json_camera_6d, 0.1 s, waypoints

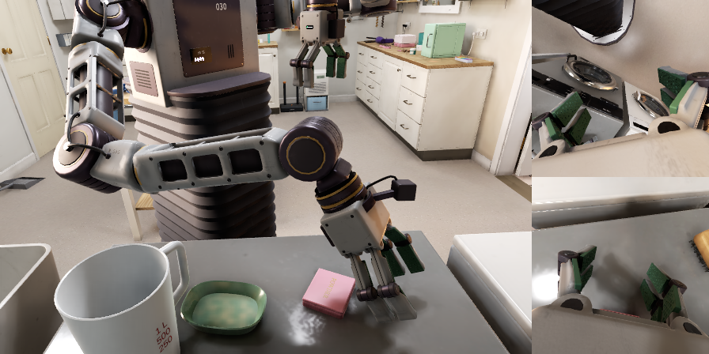R 186 153 470, 54 83 11, -47 41 -78, 83. L 125 -218 775, 5 89 45, 70 -35 62, 112. Camera 393, -5 -89 -44
{"right": {"position": [0.186, 0.153, 0.470], "rotation": [0.696, -0.369, -0.616, -0.470, 0.414, -0.779], "gripper": 0.083}, "left": {"position": [0.125, -0.218, 0.775], "rotation": [-0.714, -0.281, 0.641, 0.698, -0.351, 0.624], "gripper": 0.112}}

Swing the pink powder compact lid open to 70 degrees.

{"right": {"position": [0.180, 0.145, 0.468], "rotation": [0.696, -0.370, -0.615, -0.470, 0.413, -0.780], "gripper": 0.090}, "left": {"position": [0.124, -0.218, 0.775], "rotation": [-0.714, -0.280, 0.641, 0.698, -0.350, 0.624], "gripper": 0.112}}
